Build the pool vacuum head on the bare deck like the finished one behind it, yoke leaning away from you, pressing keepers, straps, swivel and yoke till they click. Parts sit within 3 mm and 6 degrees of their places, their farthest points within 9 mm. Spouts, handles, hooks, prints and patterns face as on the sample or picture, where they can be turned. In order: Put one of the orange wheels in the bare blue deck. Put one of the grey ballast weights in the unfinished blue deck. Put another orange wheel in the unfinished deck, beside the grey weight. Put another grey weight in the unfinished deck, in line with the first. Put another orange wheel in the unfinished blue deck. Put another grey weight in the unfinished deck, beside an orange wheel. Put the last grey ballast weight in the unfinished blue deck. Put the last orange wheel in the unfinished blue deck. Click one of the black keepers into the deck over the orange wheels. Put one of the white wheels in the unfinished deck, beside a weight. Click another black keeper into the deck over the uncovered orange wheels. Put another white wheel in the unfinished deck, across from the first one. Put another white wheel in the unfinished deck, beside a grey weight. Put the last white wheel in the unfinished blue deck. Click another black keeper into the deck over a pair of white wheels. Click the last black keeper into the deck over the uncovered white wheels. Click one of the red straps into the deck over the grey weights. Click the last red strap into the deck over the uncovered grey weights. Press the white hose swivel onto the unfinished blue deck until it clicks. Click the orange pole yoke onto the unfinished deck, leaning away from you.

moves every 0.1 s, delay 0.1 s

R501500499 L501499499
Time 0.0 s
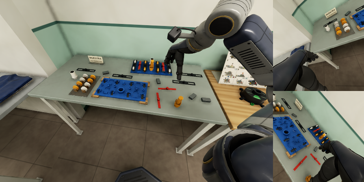C546 R536561347500600500477500597096t515488623i521606624m504606625r487607622l472604602e607548298 L349582305500600500523500403096t515512623i521394624m504394625r487393622l472396602e372579223 E487546

R501497499 L501496499
R501489499e499490501 L501489499e500490501
R501481499e500481500 L501482499e500482500
R501478499e500478500 L500478499e500479501
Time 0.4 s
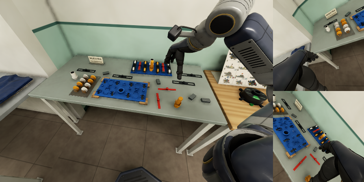C546 R536560347500600500477500597096t515488623i521606624m504606625r487607622l472604602e607549298 L350581305501600500523500403096t515512623i521394624m504394625r487393622l472396602e372580223 E487546

R501479498e499480501 L500478498e500480501
R500483499e500483501 L501482499e500482500
R500492499 L501491500e501491499
hold
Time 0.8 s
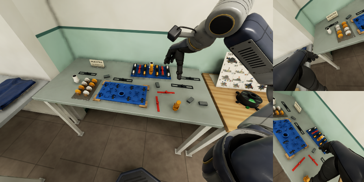C546 R536561347500600500477500597096t515488623i521606624m504606625r487607622l472604602e607549299 L349581305500600500523500403096t515512623i521394624m504394625r487393622l472396602e372579223 E487546

L501500499
hold
hold
R501503500502499499500t500502501i500498501m500498500r500498500l500498501 L502500501500498502500t500498501i500502501m500502500r500503500l500502501
R501509501504498497500t500510501i500490501m500489500r500489500l500492504 L505502505500495504500t500490501i500510501m500511500r500511500l500508504
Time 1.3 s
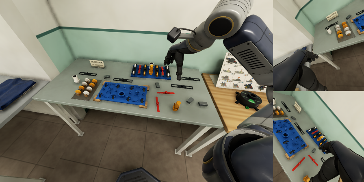C546 R536561346500600500477500597096t515488623i521606624m504606625r487607622l472604602e607548298 L350582305501600500523500403096t515512623i521394624m504394625r487393622l472396602e372579223 E487546

R502520502508496495500t500511501i500489501m500488500r500488500l500492504 L509506511499491507500t500489501i500511501m500512500r500512500l500508504
R502529503511494492500t500513500i500488500m500488500r500489500 L512510516498486511500t500487500i500512500m500512500r500512500
R502540503515491490500t500505501i500499500m500499500l501495502 L515518522498483517500t500488500i500511500m500512500r500512500l501506503
R502549502518488490500t501522500i500489501m500494500r500494500l501494502e513536477 L516528525500483521500t500488500i500511500m500512500r500512500l501513503e500504509
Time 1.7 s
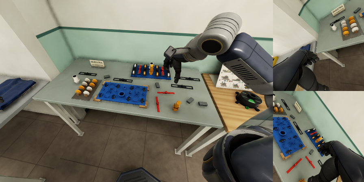C546 R536569348508599511471491595078t515500624i521593626m504594625r488594622l472596606e609554297 L352585310490599497537501407078t515500624i521407626m504406625r487406622l472404606e372580225 E487546

R501554497517483492500t500505500i500499500m500499500r500496500e515545464 L509540520504492523500t500493500i500504500m500505500r500505500l500511502e508522502
R500554491512478494500t501521498i500489500m500494500e514550453 L500550511506503522500t500495500i500504500m500505500r500505500l500507501e517540485
R499548490501475498500t499492499i500501499m500497500e510537453 L489553497506514516500t500495500m500502500l500502500e525541460
R501541495490475502500m500498500 L479549485505522509500t501480497i500511499m500506499
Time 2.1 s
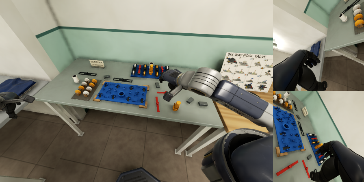C546 R536592348514592537446476581059t516515625i521587626m504590625r488589622l473591608e614572281 L354602319459591498544519412057t515489624i521416626m504417625r488417622l472416609e375589224 E487546

R504533503484478503500 L471539476503523500500t500495500i500503500m500502500e527520452
R506527510482482502500t500495500 L466529472500520492500t500505500i500499500e519513470
R506522514483485501500 L463515470496513485500m500499500e504500490
R505519514485487501500 L464501470492506478500m500499500e486481504
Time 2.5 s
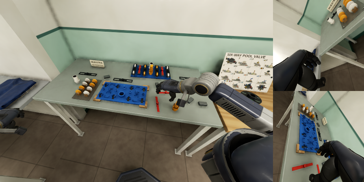C546 R537608349502598519423489562067t515506624i521588625m504588625r488588622l473590608e616575276 L343620312459590515515523404045t515481624i521422625m504420625r488419622l473417609e386599206 E487546

R504514510489490500500 L471491474491501476500e477469510
R503509505493494500500 L480487480491497479500
R502503502496497500500 L487489486493496486500
R502500500 L493492491496497492500
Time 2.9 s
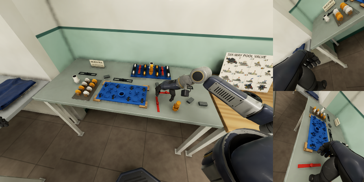C546 R539615353500600503414498551067t515505624i521588625m504588625r488588622l473590608e613575283 L332620300488599507515508402052t515486624i521420625m504420625r488419622l473417609e379589209 E487546

L497496495498498495500
R501500499 L499498498
L500499500499500500500
hold
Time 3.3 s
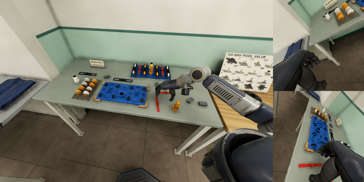C546 R539616353499600500413499550067t515505624i521588625m504588625r488588622l473590608e613575284 L330617297500600501520500402052t515486624i521420625m504420625r488419622l473417609e377585211 E487546

hold
hold
L501499498
R502499499 L502499498
hold
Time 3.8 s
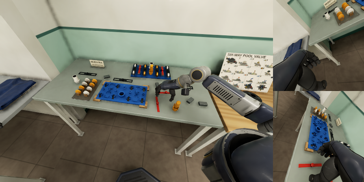C546 R539616353500600500413499550067t515505624i521588625m504588625r488588622l473590608e613575284 L330617297500600500519500402052t515486624i521420625m504420625r488419622l473417609e376585211 E487546

L501499499
R501500499
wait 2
Le497487494
Le495477490
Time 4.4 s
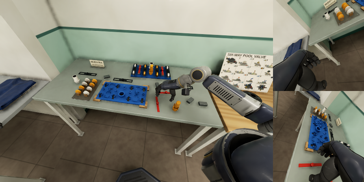C546 R539616353500600500413500550067t515505624i521588625m504588625r488588622l473590608e613575284 L330617297500600500519500402052t515486624i521420625m504420625r488419622l473417609e377585211 E487546

Le495474490
Le495474493
Le496474494
Le497480497
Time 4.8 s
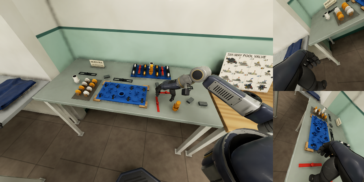C546 R539616353500600500413499550067t515505624i521588625m504588625r488588622l473590608e613575284 L330617297500600500519500402052t515487624i521420625m504420625r488419622l473417609e374574207 E487546

hold
hold
hold
R506498499500501500500t500504500i500498500m500499500r500497500l500497501 L506500500t500495500i500505500m500505500r500505500l500504500
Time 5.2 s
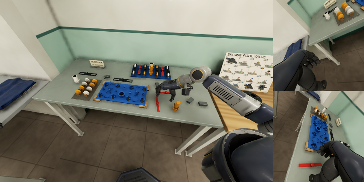C546 R539616353500600500413499550067t515505624i521588625m504588625r488588622l473590608e613575284 L330617297500600500519500402052t515487624i521420625m504420625r488419622l473417609e374569206 E487546

R513496500500503500500t501517499i500491500m500496499 L514501502e501498496
R525495501500506500500t500506500i500496500m500498500 L525502505t500495500i500505500m500505500r500505500l500504500e502498494
R537496502500508500500t500497500i500501500m500498500 L536504508t500489499i500505499l500503500e503498492
R550497503500511500500i500503500 L548506510t500499500i500501500r500501500e503498492
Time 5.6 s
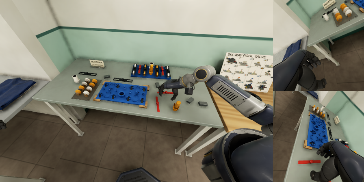C546 R545614354500600500416500554052t515516624i521582625m504585625r488586622l473588609e615575281 L336618299500600500519500402042t515482624i521425625m504424625r488424622l473421609e375569204 E487546

R558498504500513500500 L556507512t500491498i500506499m500504499l500501500e502497494
R562499504500514500500 L560507514t500504501i500499501m500501500e500497498
R563500504500515500500 L561508514m500499500e497496505
R563500504500515499500e503498481 L561509515e495500511
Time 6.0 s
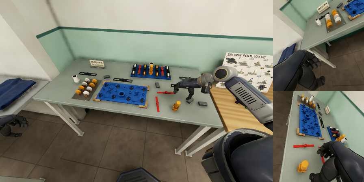C546 R565614355500600500426500567061t515509624i521585625m504585625r488586622l473587609e618575269 L355621304500600500519500402032t515475623i521429625m504427625r488425622l473423609e375568202 E487546

R563499505500514499500e502496486 L561508515e494505517
R563499505500514500500e502496491 L561508514e494510523
R563500504500514500500e501497494 L561508514501500500500e493514529
R563501504500514499500e501497498 L560508514e494517536
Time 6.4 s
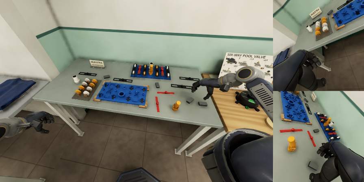C546 R597614358499600500445500584061t515509624i521585625m504585625r488586622l473587609e619574262 L386625311500600500519500402039t515480625i521426626m504426625r488425622l473423609e373569209 E487546

R562505504500515499500e500498502 L557508514e496519542
R558515504500514499500e499503506 L549507512e499518541
R551524503500512499500e498507508 L539505509e501515535
R536530502500508499500e497511508 L527503506e502510525
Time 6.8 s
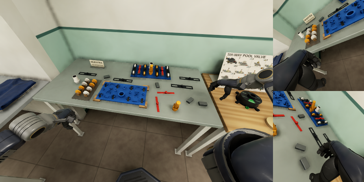C546 R624617360500600500465500594061t515509624i521585625m504585625r488586622l473587609e618574263 L411629318499600500519501402039t515480625i521426626m504426625r488425622l473423609e371577226 E487546

R520532501501505499500e496514506 L516502503e502506516
R508525499 L506501500
R502515499
R500506499
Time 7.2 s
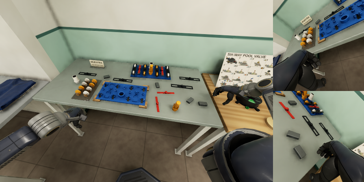C546 R635630361500600500473500596061t515509624i521585625m504585625r488586622l473587609e616579265 L419630320499600500519500402039t515480625i521426626m504426625r488425622l473423609e371580234 E487546

R499501499500500500500
R499499499
hold
hold
hold
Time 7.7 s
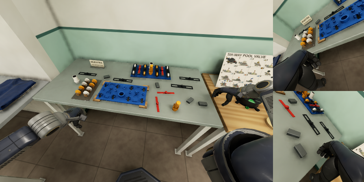C546 R636632361500600500473500596061t515509624i521585625m504585625r488586622l473587609e616580266 L419630320500600500519500402039t515480625i521426626m504426625r488425622l473423609e371580234 E487546

R498498499 L499500499
L498500499
R499498498
L499500499
hold
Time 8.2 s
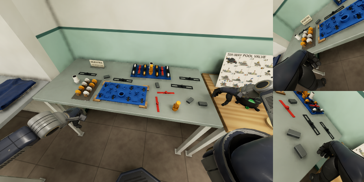C546 R635632361500600500473500596061t515509624i521585625m504585625r488586622l473587609e616580265 L419630320499600500519500402039t515480625i521426626m504426625r488425622l473423609e371580234 E487546

hold
B502502498
B507506494
B515512488
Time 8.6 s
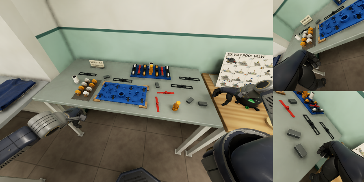C546 R635632361500600500473500596061t515509624i521585625m504585625r488586622l473587609e616580266 L418630320499600500519501402039t515480625i521426626m504426625r488425622l473423609e371580233 E487546

R497499501 B524519481
B532525475
B538529469
B543533465
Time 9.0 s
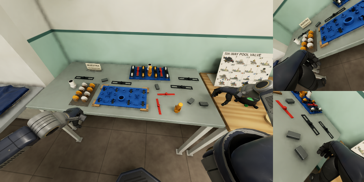C546 R635632362500600500473500596061t515509624i521585625m504585625r488586622l473587609e617580266 L418630320499600501519501402039t515480625i521426626m504426625r488425622l473423609e373580231 E487546

B547536462
B550539460
B552540458
B553540458
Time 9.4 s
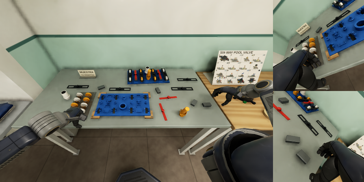C546 R635632361500600500473500596061t515509624i521585625m504585625r488586622l473587609e618580266 L418630320499600500519500402039t515480625i521426626m504426625r488425622l473423609e374580230 E487546

B552538459
B549537461
B544534464
B539531468
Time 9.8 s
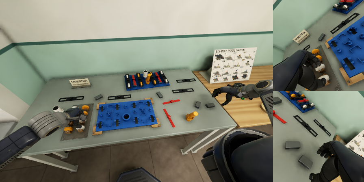C546 R635632361500600500473500596061t515509624i521585625m504585625r488586622l473587609e619580265 L419630320500600500519500402039t515480625i521426626m504426625r488425622l473423609e374580230 E487546

B534526473
B527521478
B519515484
B511509490
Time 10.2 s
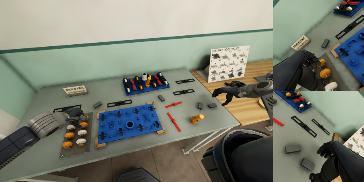C546 R636632361500600500473500596061t515509624i521585625m504585625r488586622l473587609e618580264 L419630319500600500519500402039t515480625i521426626m504426625r488425622l473423609e373580231 E487546

hold
hold
hold
hold
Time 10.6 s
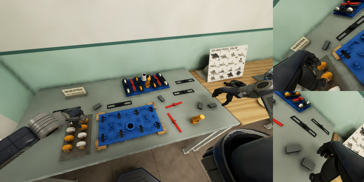C546 R635632361500600500473500596061t515509624i521585625m504585625r488586622l473587609e617580265 L419630319500600500519500402039t515480625i521426626m504426625r488425622l473423609e372580233 E487546

hold
hold
hold
hold
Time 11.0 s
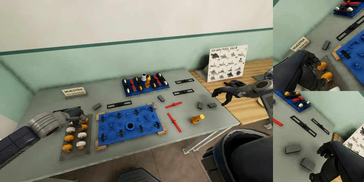C546 R635632361500600500473500596061t515509624i521585625m504585625r488586622l473587609e616580265 L419630320500600500519500402039t515480625i521426626m504426625r488425622l473423609e371580234 E487546

hold
E511507
E531521
E549534
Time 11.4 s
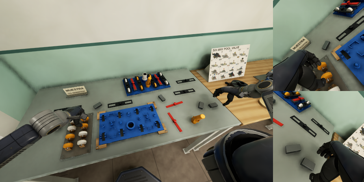C547 R638632358500600500475500597061t515509624i521585625m504585625r488586622l473587609e617580263 L421630322499600500517500401039t515480625i521426626m504426625r488425622l473423609e371580237 E488547

E551535
R499499499 E535524
hold
hold
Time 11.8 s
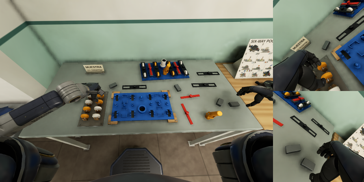C555 R659629331500600500494500600061t515509624i521585625m504585625r488586622l473587609e621578241 L439627337500600500498500400039t515480625i521426626m504426625r488425622l473423609e375578263 E499554

hold
hold
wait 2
L498502498t500494500i500507500m500504501r500505500l500504500
L498505497
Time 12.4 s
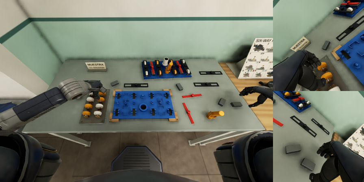C555 R661629329500600500495500600061t515509624i521585625m504585625r488586622l473587609e621578240 L440627338500600500496500400039t515480625i521426626m504426625r488425622l473423609e375578264 E500555

L497509497500499500500t500495500i500507500m500505500r500505500l500505500
L496512497t500495500i500507500m500506500r500505500l500505500
L497514497t500495500i500507500m500506500r500505500l500505500
L499514498t500495500i500507500m500506500r500505500l500505500
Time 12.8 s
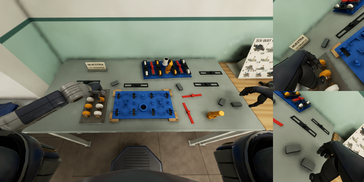C555 R661629329500600500495500600061t515509624i521585625m504585625r488586622l473587609e621578240 L439632337499600500497500400023t515473625i521436626m504433626r488433622l472430609e375580262 E500555

L499512499t499495500i500508500m500506500r500505500l500505500
L499509499t499496500i500508500m500506500r500505500l500505500
L499505499t500495499i500507499m500506499r500505500l500505500
Lt500500499i500503498m500506499r500505500l500505500
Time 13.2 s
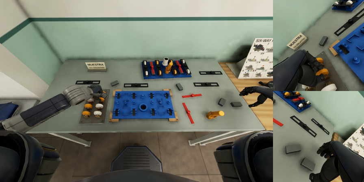C555 R661629329500600500495500600061t515509624i521585625m504585625r488586622l473587609e621578240 L439637337500600500497500400012t515468625i521442627m504440626r488439622l472436609e376583261 E500555

Lm500506500r500505500l500506500
Lt500495499i499508498m500500499r500509500l500509500
Lt501486496i499512497m500501498r500508500l500508500
Lt502479493i499515495m500504497
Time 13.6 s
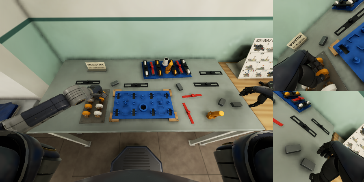C555 R661629329500600500495500600061t515509624i521585625m504585625r488586622l473587609e621578240 L439637337500600501497500400010t515469624i521443627m504443625r487447622l472445610e376583261 E500555

L499495498t502478492i499517494
L500487498m500506498
L506477500500505500500i498518493e496483510
L513471501500512500500i497517493e495476515
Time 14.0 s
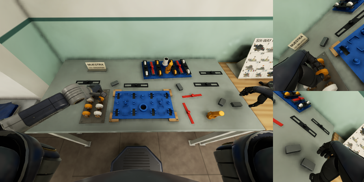C555 R661629329500600500495500600061t515509624i521585625m504585625r488586622l473587609e621578240 L439634337500600501497500400009t515467624i523443627m504442625r488451622l472449609e376582261 E500555

L524475502500521500500e498477519
L535483505500529499500e501479524
L539491507501534499500
L540496506501535499500
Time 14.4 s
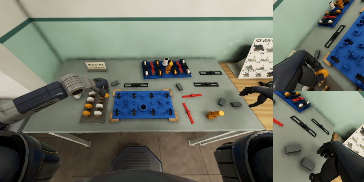C555 R661629329500600500495500600061t515509624i521585625m504585625r488586622l473587609e621578240 L452624339500600501461501408009t514467624i521444627m503442626r488451622l472449609e375572270 E500555

L540498506501534499500
L539498506501534499500
L539499506501535499500
L540501506500535499500t505479493m501507497
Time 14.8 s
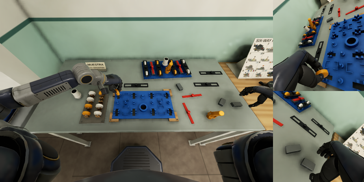C555 R661629329500600500495500600061t515509624i521585625m504585625r488586622l473587609e621578240 L470623342501600501420502440008t514467624i521444627m503442626r488451622l472449609e380568284 E500555

L539503505500534499500
L537505505500533499500e535512534
L532508504501529499500e534512528
L525512503501522498500e529513520
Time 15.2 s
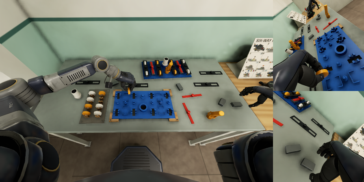C555 R661629329500600500495500600061t515509624i521585625m504585625r488586622l473587609e621578240 L487625345502600500401502487008t514467624i521444627m504443625r488451622l472449609e394572299 E500555

L513514501500512499500
L503512499500504500500
L498507499
hold
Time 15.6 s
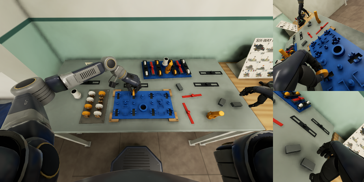C555 R660629329500600500495500600061t515509624i521585625m504585625r488586622l473587609e620578239 L493631345503600499400503503008t514467624i521444627m504443625r488451622l472449609e402576305 E500555

hold
hold
hold
L500499499501497499500
L500499498501494498500
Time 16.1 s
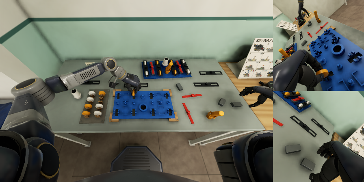C555 R660629329500600500495500600061t515509624i521585625m504585625r488586622l473587609e620578240 L492631345503600500400503502008t514467624i521444627m504443625r488451622l472449609e402577305 E500555

L499501498
L499504499
L500506499
L500506499
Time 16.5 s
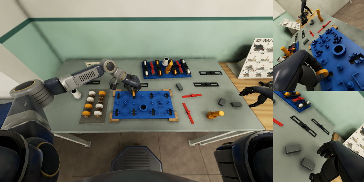C555 R661629329500600500495500600061t515509624i521585625m504585625r488586622l473587609e621578240 L493632345505600501400505497008t514467624i521444627m504443625r488451622l472449609e401578303 E500555

L499505499500499500500
L499504499
L499505499
L499505499
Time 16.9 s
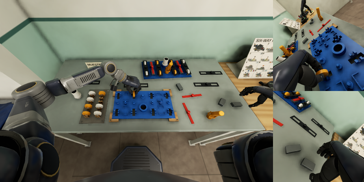C555 R660629329500600500495500600061t515509624i521585625m504585625r488586622l473587609e621578240 L493635345505600500400505496008t515467624i521444627m504443625r488451622l472449609e401579303 E500555

L499505499
L499505499
L499505499
L499504499
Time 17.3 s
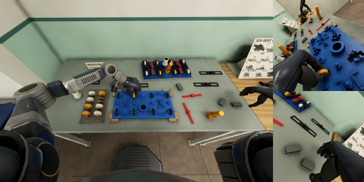C555 R660629329500600500495500600061t515509624i521585625m504585625r488586622l473587609e620578240 L493637345505600500400505496008t515467624i521444627m504443625r488451622l472449609e401581302 E500555

L499502499
hold
hold
R498502500t500505500i500495500m500495500r500495500l500495500 L500499500t502489497i500508497m500503498
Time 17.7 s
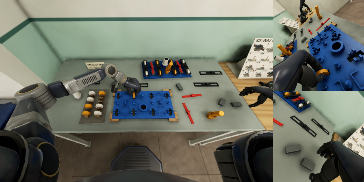C555 R660629329500600500495500600061t515509624i521585625m504585625r488586622l473587609e621578240 L493638345505600500400505496008t515467624i521444627m504443625r488451622l472449609e402582302 E500555

R498505501 L500498500t500501500i500501500m500501500
R497509501t500505500i500495500m500495500r500495500 Lt500501500i500499500m500499500r500498500l500498500
R497512501t500504500i500495500m500495500r500495500l500496500 L499498499t500502500i499498500m500497500r500497500l500497500
R497515501500499500500t500504500i500495500m500495500r500495500l500496500 Lt500503500i499496500m500496500r500495500l500495500
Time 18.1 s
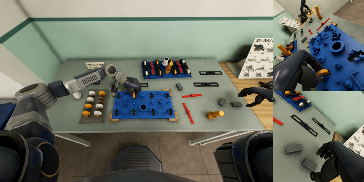C555 R660633330500600500495500600051t515514624i521579625m504579625r488580622l473582609e620579240 L493638346505600500400505496012t514469624i521442627m504442626r488450622l472448609e402581302 E500555

R497517501t500504500i500495500m500495500r500495500l500496500 L499497499t500507500i499486500m500492500r500488500l499490500
R498517500t500504500i500495500m500495500r500495500l500496500 L499494499t500513500i500482499m500486500r500478500l500482500e499494502
R498517499t500504500i500495500m500495500r500495500l500496500 L498489498500499500500t501509500i501488499r500482500
R499513499t500504500i500495500m500495500r500495500l500496500 L492483499500494500500i501495499r500489500l500489500
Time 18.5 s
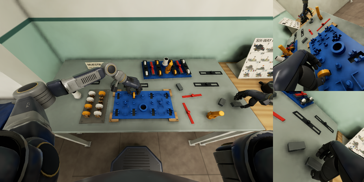C555 R659640330500600500495500600041t515518624i521574625m504573625r488574622l473577609e619583242 L493636346505600501400505496030t514476625i520430627m504433626r487437622l471436610e401580303 E500555

R499509499t500504500i500495500m500495500r500495500l500496500 L484479500500488500500r500496500l501493500
Rt500504500i500495500m500495500r500495500l500496500 L474482500500480500500i500500499
R499500499t500504500i500495500m500495500r500495500l500496500 L465488501500473501500e470481478
Rt500505500i500495500m499500500r500495500l500495500 L461493501500469501500t500499500e470479475
